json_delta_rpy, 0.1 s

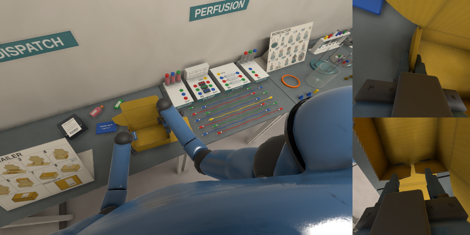R 504 -108 865, 0 0 -100, 100 -1 0, 59. L 532 116 825, 47 -1 -88, -1 -100 1, 15. Base. Camera 88 -22 1669, 49 -17 -86, -33 -94 0

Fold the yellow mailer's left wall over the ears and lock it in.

{"right": {"grip": 0.64}, "left": {"position": {"x": -0.1, "y": -0.3, "z": -2.4}, "grip": 0.09}}
